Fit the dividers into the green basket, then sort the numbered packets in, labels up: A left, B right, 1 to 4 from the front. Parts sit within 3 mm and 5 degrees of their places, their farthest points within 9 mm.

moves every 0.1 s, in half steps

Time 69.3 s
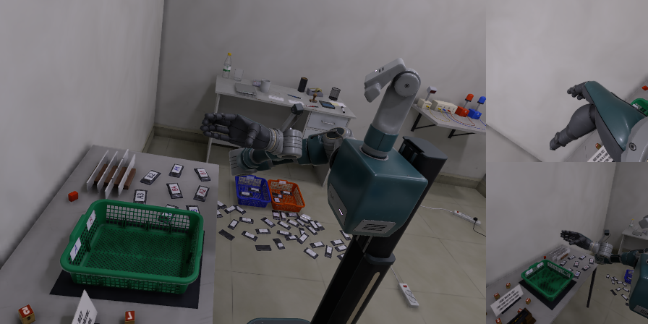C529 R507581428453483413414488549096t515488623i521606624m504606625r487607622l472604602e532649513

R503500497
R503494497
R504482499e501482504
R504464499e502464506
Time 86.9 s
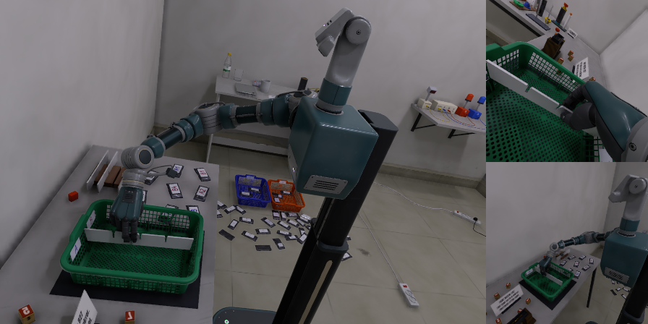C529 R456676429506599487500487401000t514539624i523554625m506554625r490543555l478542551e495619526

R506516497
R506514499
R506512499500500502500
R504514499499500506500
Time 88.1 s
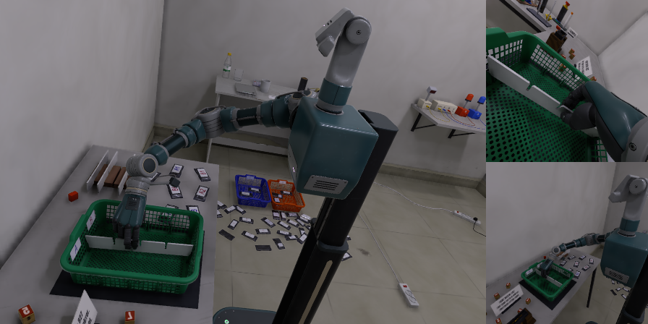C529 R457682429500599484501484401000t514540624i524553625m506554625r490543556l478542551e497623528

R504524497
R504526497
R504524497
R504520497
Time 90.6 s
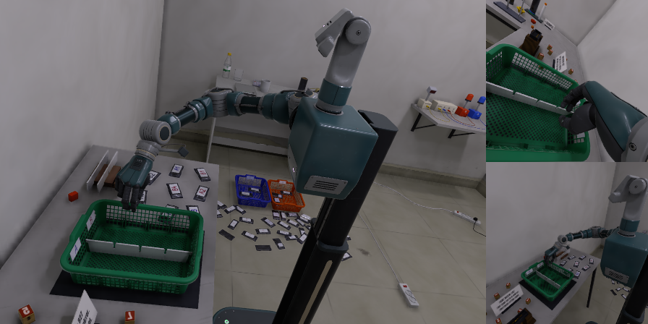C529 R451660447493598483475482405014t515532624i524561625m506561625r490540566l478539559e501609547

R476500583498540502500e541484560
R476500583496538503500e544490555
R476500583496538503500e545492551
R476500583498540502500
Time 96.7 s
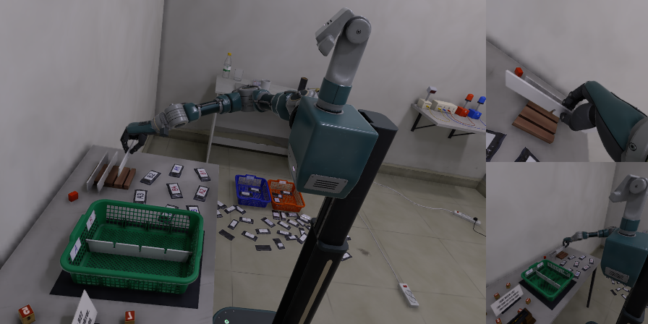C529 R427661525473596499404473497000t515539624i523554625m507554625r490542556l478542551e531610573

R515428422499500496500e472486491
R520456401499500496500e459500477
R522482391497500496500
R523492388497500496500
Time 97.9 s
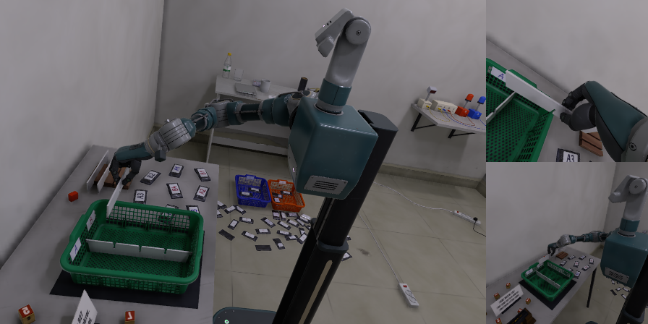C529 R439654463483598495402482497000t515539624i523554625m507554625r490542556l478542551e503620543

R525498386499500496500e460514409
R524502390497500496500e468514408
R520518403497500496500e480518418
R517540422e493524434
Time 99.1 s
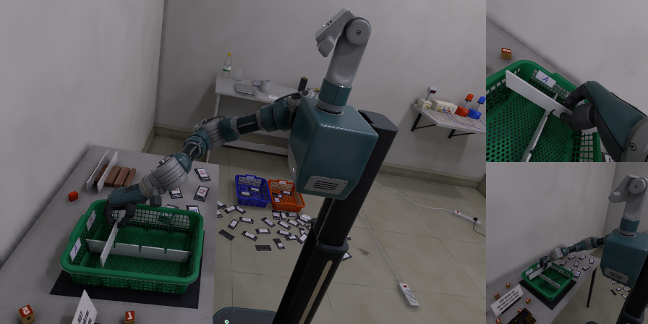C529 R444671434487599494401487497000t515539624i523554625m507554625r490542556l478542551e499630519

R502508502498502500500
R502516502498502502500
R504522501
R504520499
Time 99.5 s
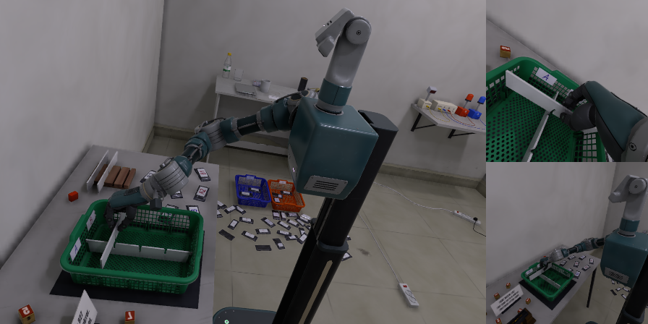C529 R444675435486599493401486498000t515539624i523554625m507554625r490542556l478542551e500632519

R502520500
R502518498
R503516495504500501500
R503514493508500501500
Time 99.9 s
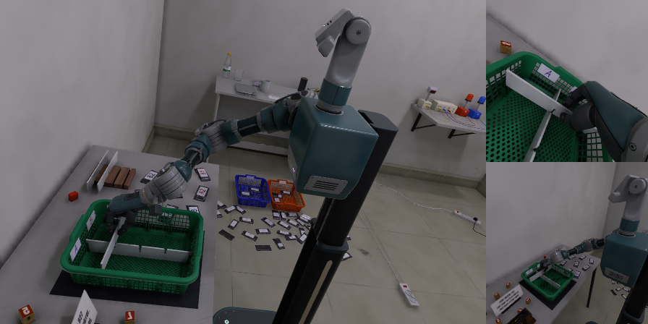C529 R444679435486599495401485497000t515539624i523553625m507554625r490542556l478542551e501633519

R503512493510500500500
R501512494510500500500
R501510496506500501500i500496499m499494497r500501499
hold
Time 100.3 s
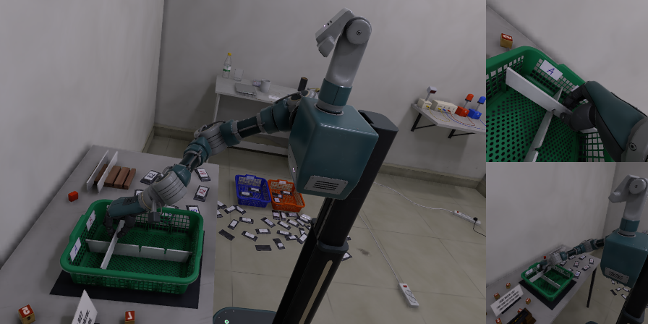C529 R444681434485599500401485497000t515539624i524554625m507554625r490543556l478542551e500633515

hold
hold
R504506497504500499500t502516494i498493497m499492496
R504512497506500499500t502518493i498492497m499491495
R504518497506500499500t502519493m499490495
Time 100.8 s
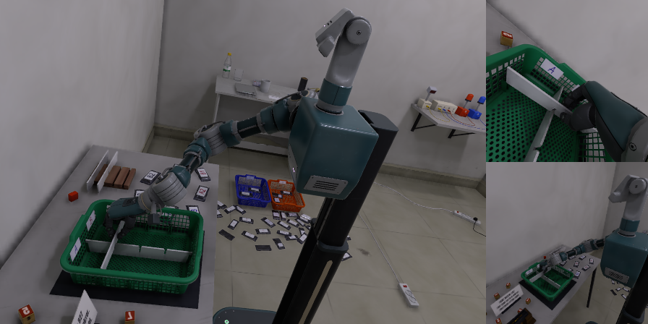C529 R444682434486599502401486496000t515539624i524553625m507553625r490543556l478542551e500634514

R504520497506500501500e498500490
R502522498
R502522498
R504520497
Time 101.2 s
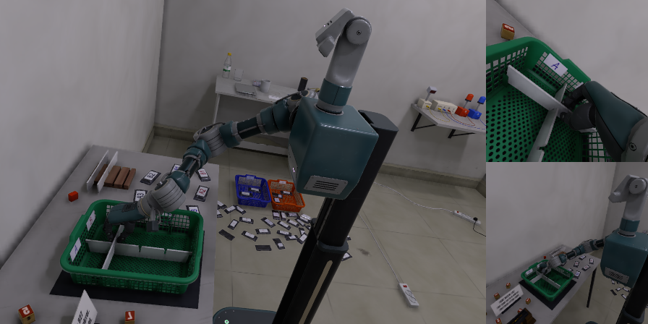C529 R444685434485599505401486496000t515540624i525554625m507554625r490543556l478542551e500634513

R504516497
R502514498
R502514498498500498500
Ri497491496
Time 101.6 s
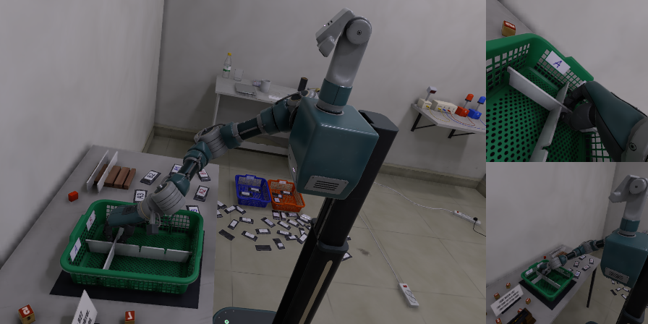C529 R444688434485599505401485496000t515540624i525554625m507554625r490543556l478542551e501635513

R504510499
R504510499502500500500
hold
Rt502513495i498493497m499492496
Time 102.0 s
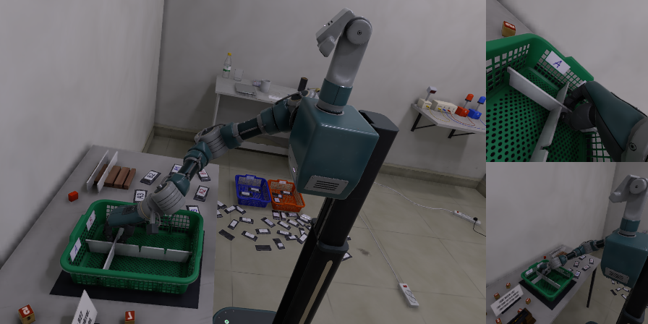C529 R444688434485599504401486496000t515540624i524554625m507554625r490543556l478542551e501635513

R504504499t501505499i500498500m499497499
R504500499t500499500i500501500m500501500
R502500500t500499500i500501500m500501500
Rt500498500i500502500m500501500
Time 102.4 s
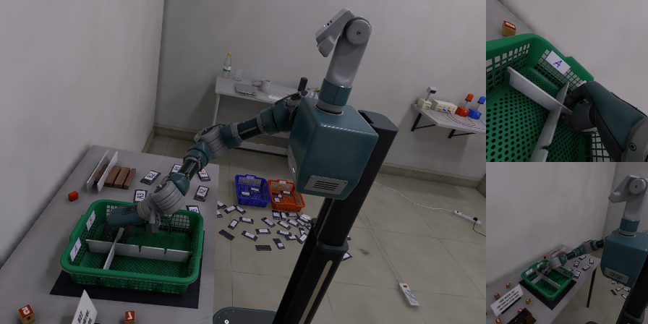C529 R444688434486599504401486496002t515538624i524556626m507555625r490543556l478542551e501635513

Rt500498500i500502500m500502500
R502494498t500494500i500505500m500506500r500499501l500499501
R502474498t500495500r500499502
R502450498m499504500r500498506l501498505e487478506
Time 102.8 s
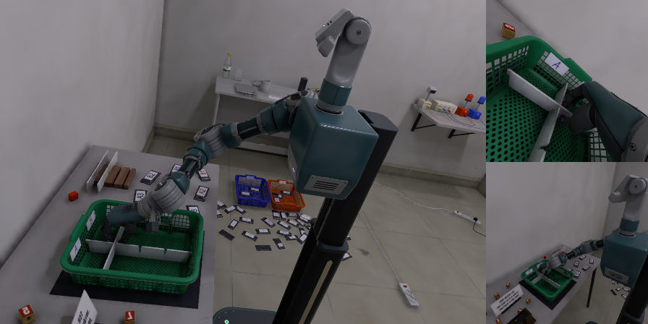C529 R445685434486599504401486496012t515533624i524560626m507561625r490542557l478541552e501635513

R502422500r500499504l501499503e479466508
R499404504i500501500r500499503l501499506e475460510
R493398519r500500502e480460524
R485408541500500502500l500499504e486462539
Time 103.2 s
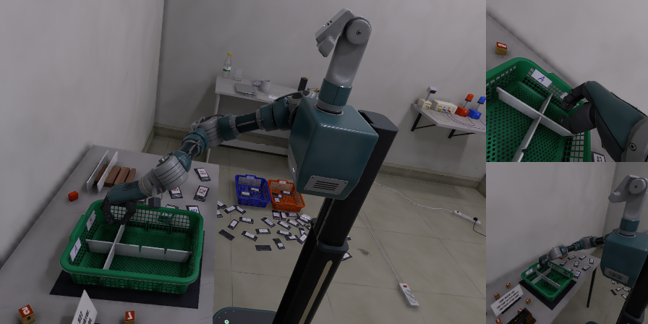C529 R444666437486599504401486496014t515533624i524561626m506562625r490541562l479539558e496628516

R475438569r500500502l500500502e499468563
R467470591498500502500r500500502e512478581
R463492602499500504500r500500502e523484587
R463498604499500504500r500500502e529484584
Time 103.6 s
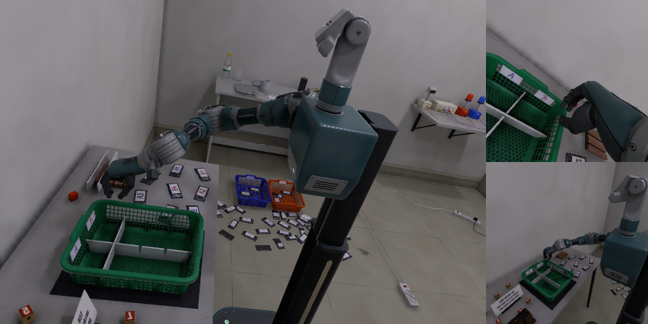C529 R436660456483598503402483496014t515532624i524561626m506562625r490541564l478539560e498622531

R463500602499500504500r500500502e532484580
R463502602499500504500e535484575
R461502602499500504500e537482571
R461500602499500504500e538480565
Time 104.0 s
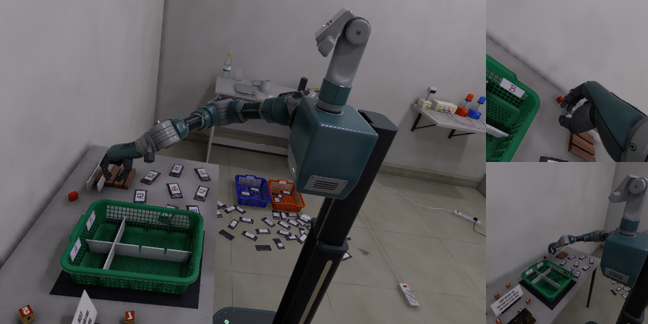C529 R429660474480598502402480496014t515532624i524561626m506562625r490540566l478539560e505619547

R463500602499500504500e536480559
R463500602499500504500e538480554
R463500602499500504500e535480549
R463500602499500504500e531480541
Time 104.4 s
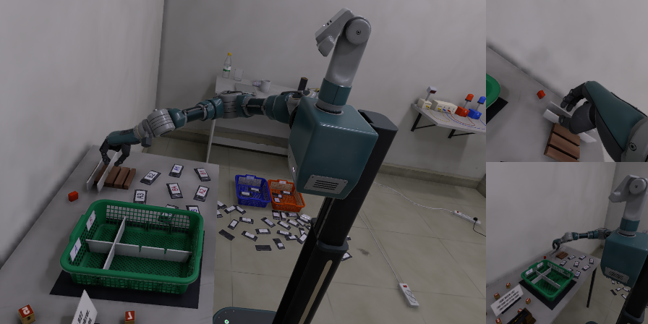C529 R420660499477597501403477496014t515532624i524561626m506562625r490541566l478539560e512615558

R463500602499500504500e528482536
R463502602499500504500e525482530
R464512599499500504500
R467528591499500504500
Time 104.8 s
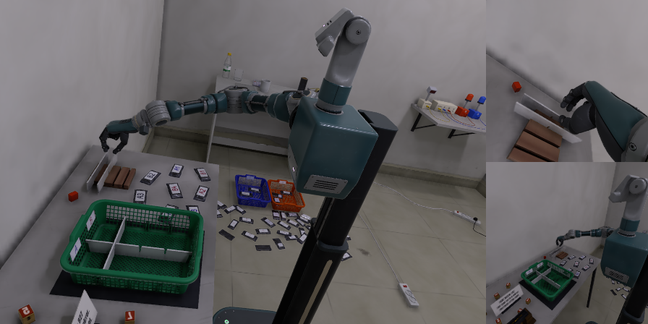C529 R412662520474597499403474497014t515532624i524561626m506562625r490541566l478539560e518611564

R477554565499500504500
R486572539
R496568513
R500550502
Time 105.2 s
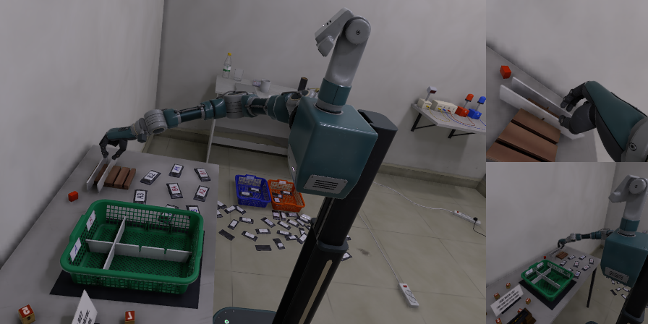C529 R409675527473596499404473497014t515532624i524561626m506562625r490541566l478539560e519615563

R503524495
R504508497
hold
hold
R504506497
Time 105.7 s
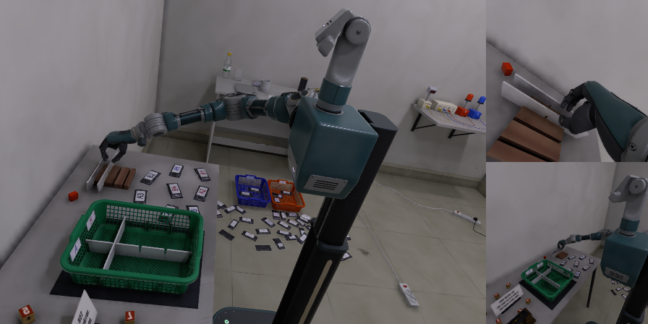C529 R409677527473596499404473497014t515532624i524561626m506562625r490541566l478539560e519617562

R504514499500502500500
R504520499
R504520497
R503520495
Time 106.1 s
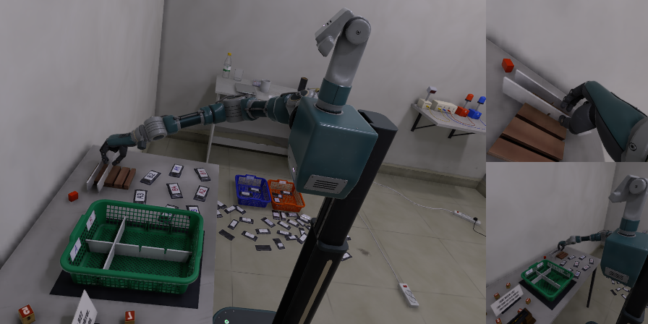C529 R409681527473596499404473498014t515532624i524561626m506562625r490541566l478539560e519619561

R504522497
R502522498
R502518498e495504493
R502510498
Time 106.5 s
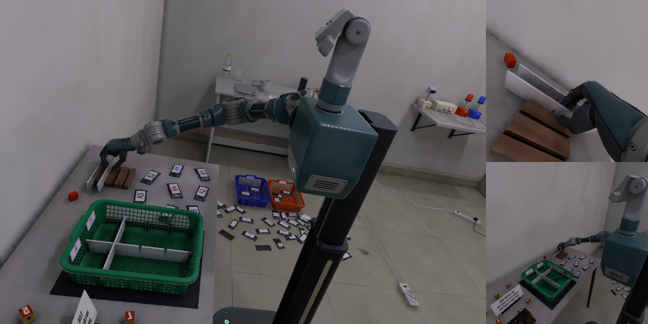C529 R409685527473596499404473498014t515532624i524561626m506562625r490541566l478539560e519621560

hold
hold
hold
Rt500504500i500494500m500495500
hold
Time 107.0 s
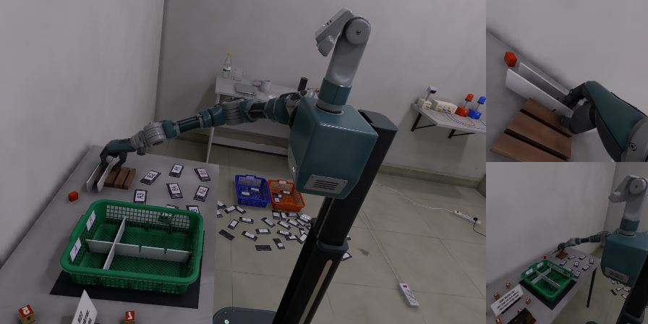C529 R409686527473596499404473498012t515533624i524560626m506561625r490541566l478539560e518621560

Rt500504500i500494500m500495500
Rt500504500i500494500m500495500
Rt500504500i500494500m500495500
Rt500502500i499497499m500495500
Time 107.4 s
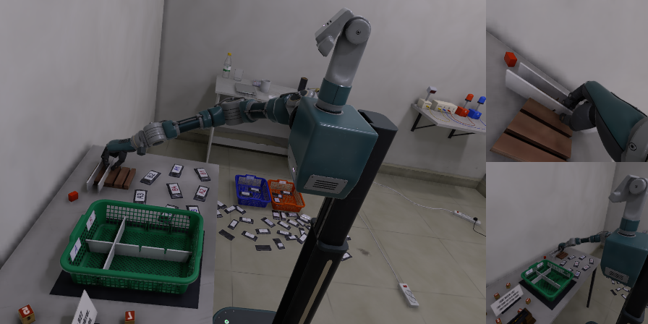C529 R409686527473596499404473498002t515537625i525554626m506554626r490541566l478539560e518621560

Rt500504498i499497498m500499498
Rt501509497i498496498m500498498r500500497l500500498
Rt502513495i499496498m500498498l501500497
Ri499497498r500500497
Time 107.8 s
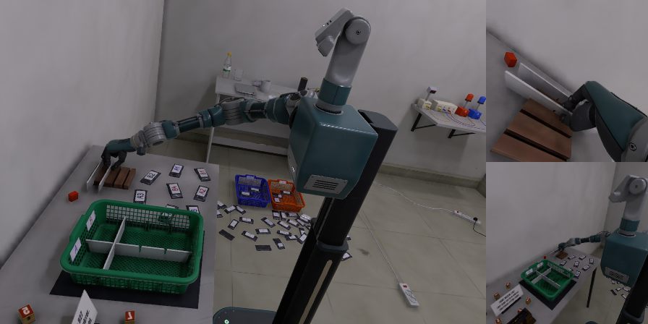C529 R409686527473596499404473498000t515537624i523551626m506553624r490541564l479539558e518621560

Ri499497498r500500497l501501497
Rt501512496i499497498r500500497
Ri499497498r500500497l500500498
Ri499497498r500500497l500500498
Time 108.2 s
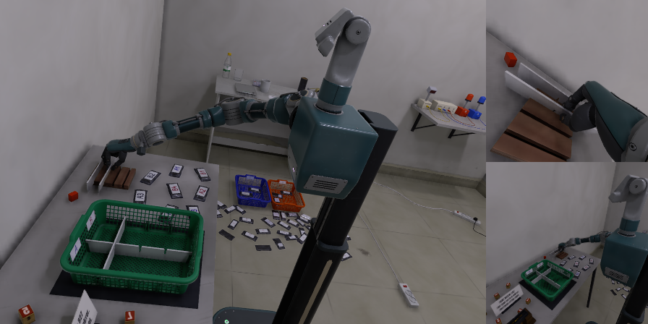C529 R409686527473596499404473498000t515537624i523551626m506552624r490540560l479540555e518621560

hold
Ri500497498r500501497l500501498
R502490500
R502476500
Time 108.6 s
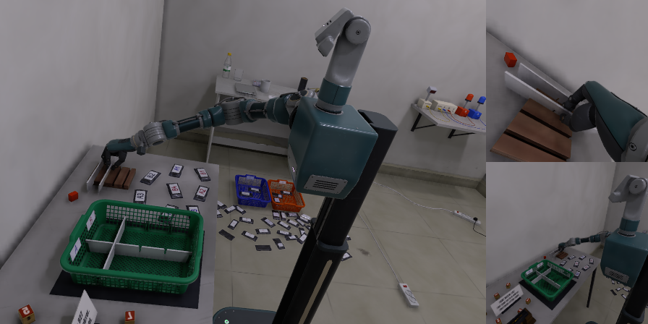C529 R409685527473596499404473498000t515537624i524551626m506552624r490541557l479541552e518621560

R502462500i499497498r499501499l500501499
R504452497
R504438497
R503416495
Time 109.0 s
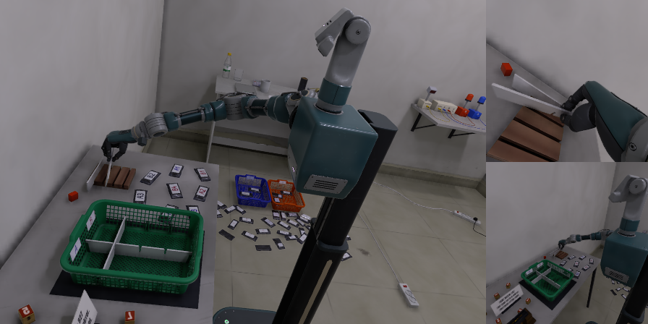C529 R409674527473596499404473498000t514537624i523550625m507554625r490542556l478542552e519617563

R509402484
R520400464e499460516
R535420441500500498500
R545446421499500496500t504512496i500499499r500501499l500500499
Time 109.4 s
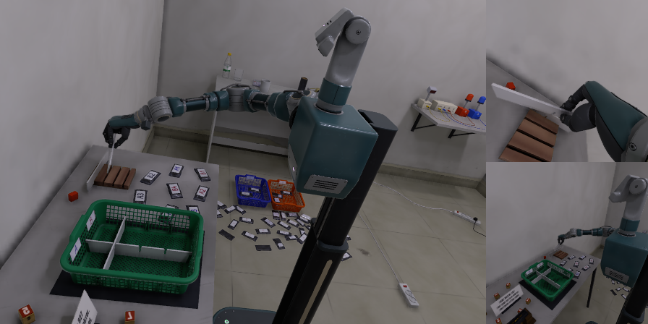C529 R414657519473596499404473498000t514537624i523550625m507554625r490542556l478542551e520609566

R553472410499500494500
R556488403
R558498401497500496500e482514481
R558498401497498496500e480514477
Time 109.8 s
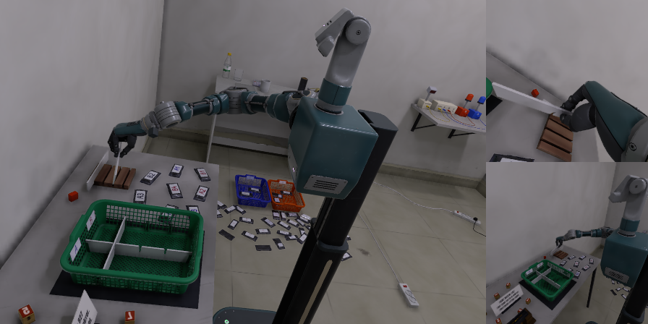C529 R425654499476597498403476498000t514537624i523550625m507554625r490543556l478542551e517611564

R558498401497498494500e475516470
R558498401e472520464
R558498401497500496500e469520459
R558498403497500496500
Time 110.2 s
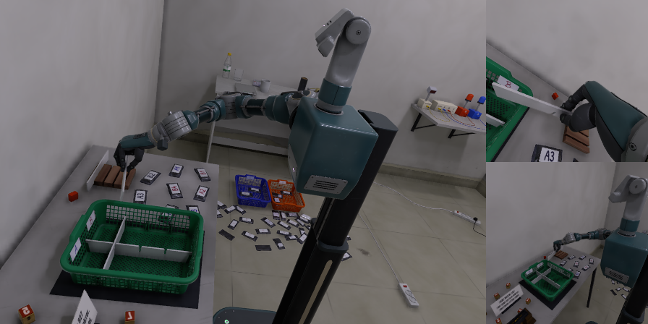C529 R437654479479598496402479498000t514537624i523550625m507554625r490543556l478542551e511615557

R558498403499500494500
R558498401499500494500
R558498401
R558500403497498496500e468520430
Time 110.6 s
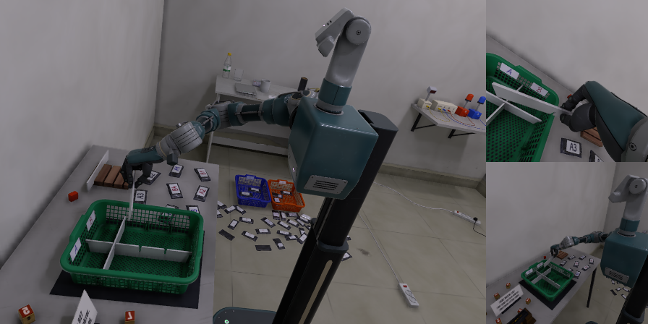C529 R448654459482598495402482498000t514537624i523550625m507554625r490543556l478542551e504621544

R558498403497498494500e467516427
R556496403e470518418
R553510408499500496500e478526419
R547532421499500496500e490528431
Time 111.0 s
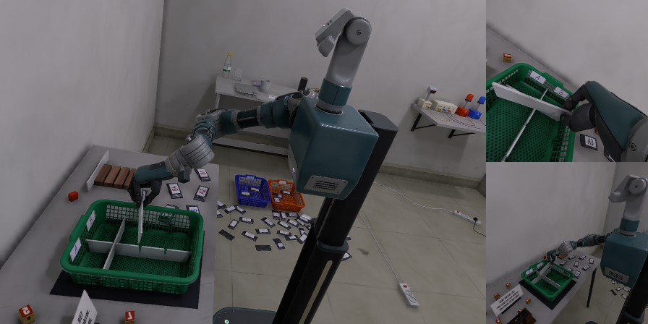C529 R459656440486599494401485497000t514537624i523550625m507554625r490543556l478542551e498625528

R533552446t504513496i500500499
R518564473
R507566493
R504556499
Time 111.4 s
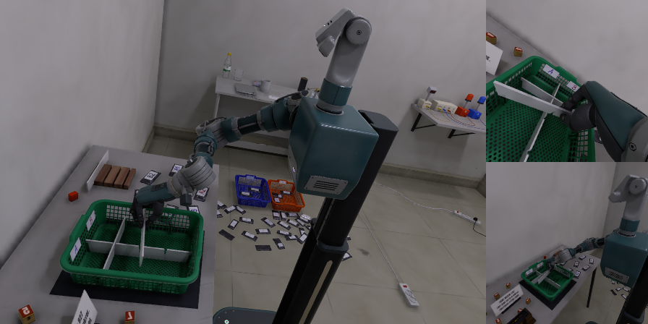C529 R462669435487599494401486498000t515537624i524550626m507554625r490543556l478542551e500632521

R504538499
hold
R502502498498500500500
hold
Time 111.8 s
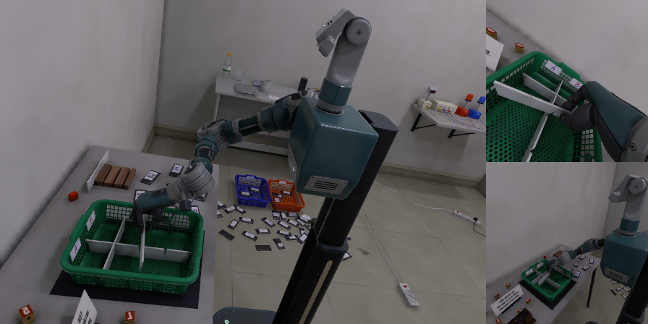C529 R462672435486599494401486498000t515537624i524550626m507554625r490543556l478542551e502634522

hold
R500502498499504496500
R498504498501510492500
R498506498500516490500e495500483
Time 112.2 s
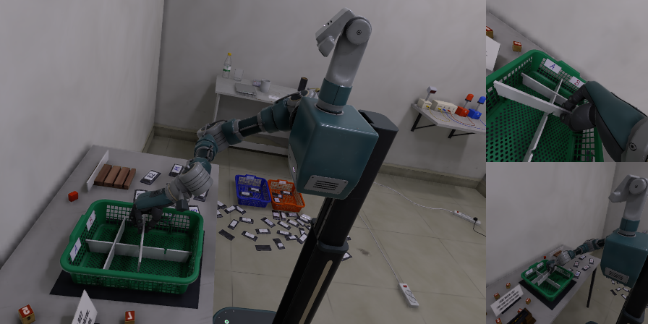C529 R462673435490599494401490502000t515537624i524550626m507554625r490543556l478542551e502634521

R498506498498520488500
R498506498498518490500
R498504498499512492500
R500502498499506496500
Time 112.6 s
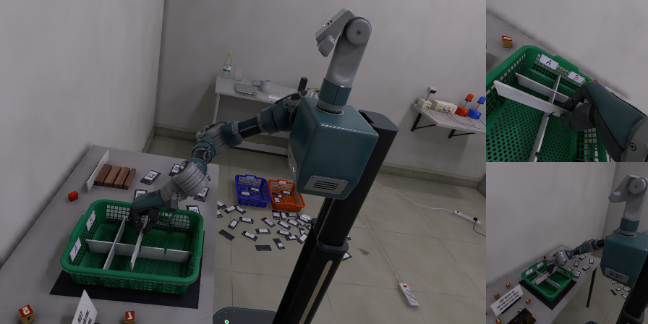C529 R461674435496600493401497513000t515537624i524550626m507554625r490543556l478542551e502635518

hold
hold
hold
R504508499502500502500
R504516499
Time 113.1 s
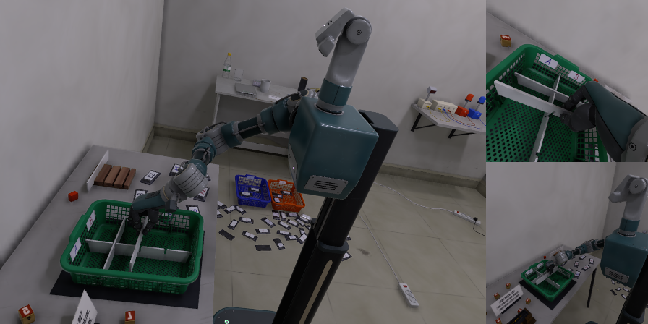C529 R462675435496600494401496513000t515537624i524551626m507554625r490543556l478542551e502635517

R506520497t505513496i500499499
R503516495502500502500
R501514494506500501500
R501514494508500501500
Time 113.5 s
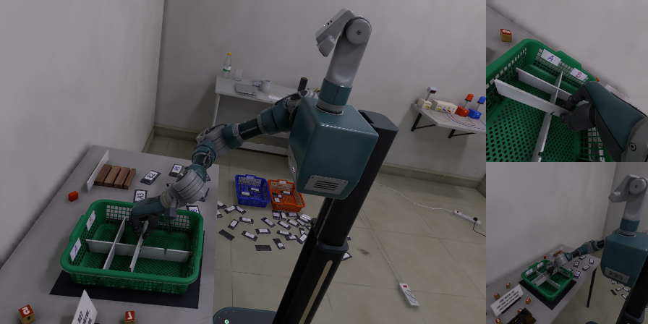C529 R462679435495600497401496513000t515538624i524551626m507554625r490543556l478542551e503637516

R501514496510500500500
R503514495510500500500
hold
hold
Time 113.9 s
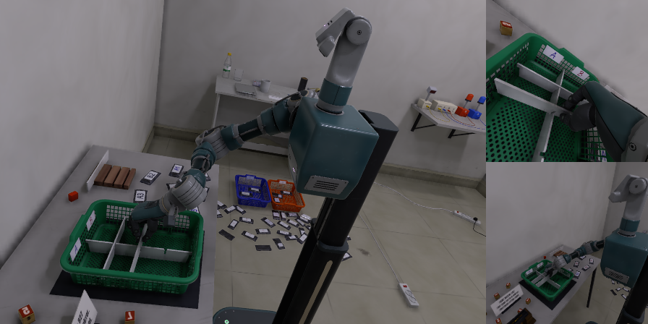C529 R462681435495600502401495513000t515538624i524551626m507554625r490543556l478542551e502637513

hold
R502508500502500502500t504515494i499498498m499495497
R502514500t505520491i498496497m499492496
R502520500504500501500t505521491i498495497
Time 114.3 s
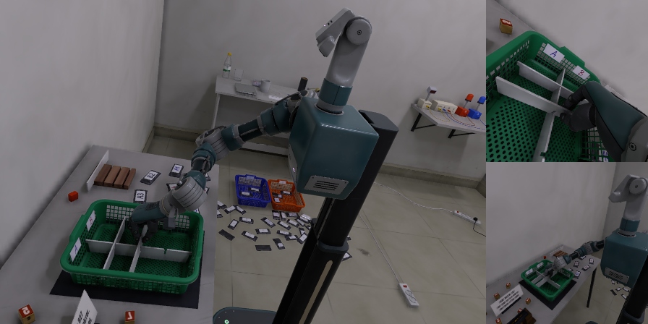C529 R462682435495600503401494513000t515539624i523552626m506554625r490543556l478542551e502637513

R502522498e499500494
R502522498t505519492i499493497
R502520498502500500500
R502518498
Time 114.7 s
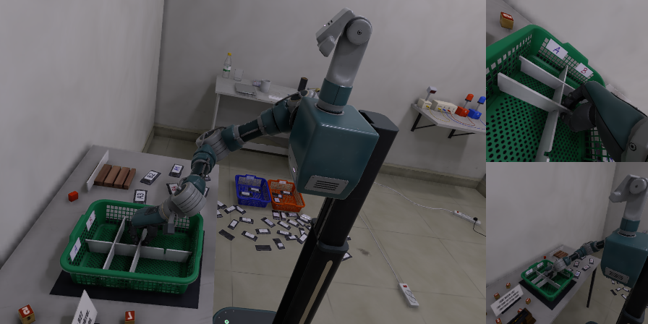C529 R462686435495600505401494513000t515540623i525552625m507555625r490543556l478542551e503638512

R502516498500500500500
R502516498
R502516500
hold
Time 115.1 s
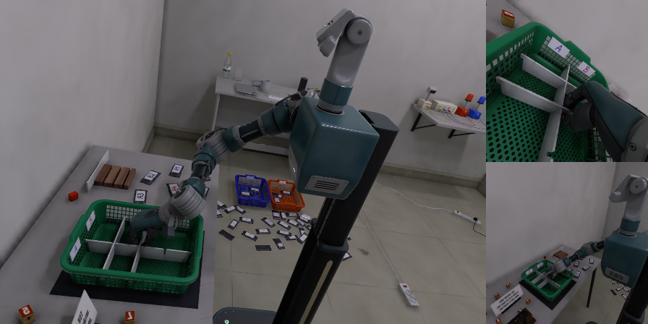C529 R462688435494600504401494513000t515540623i525552625m507555625r490543556l478542551e503639512

hold
R500514500t506527487i496489495m499486493r500500501l501500501
R500516500t507533482i495485493m498483491
R502516500t507534481m497483491
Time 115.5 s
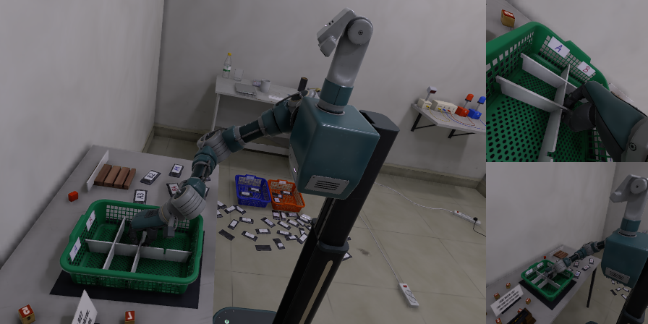C529 R462688435494600504401494513000t515540623i522552625m509554624r490543556l478542551e503639512

Rm496483490r500501499
Ri497484492m497483491l500500499
hold
hold
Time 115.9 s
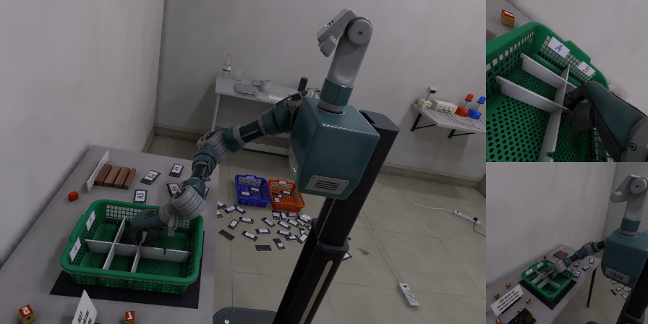C529 R462688435494600504401493513000t515540623i527550625m506554624r490543556l478542551e503639512

R502520500i494488495
R502522500
R502522500t504533482i492485492m498484491
hold
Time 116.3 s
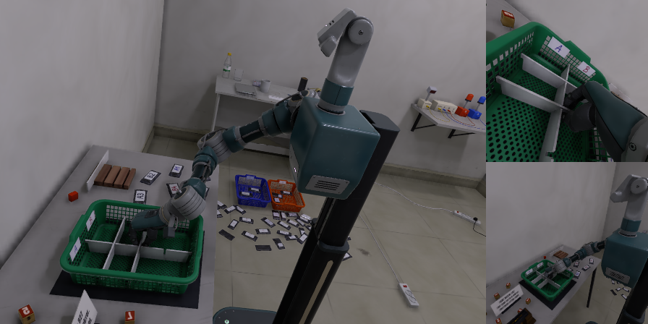C529 R462688434494600504401493513000t514540623i524551625m506554624r490543555l478542551e504639512

hold
hold
R501512504t505525488i497487494m499488494
R501502504t502509497i499495498m500495498
R500500502t500499500i500501500m501500500
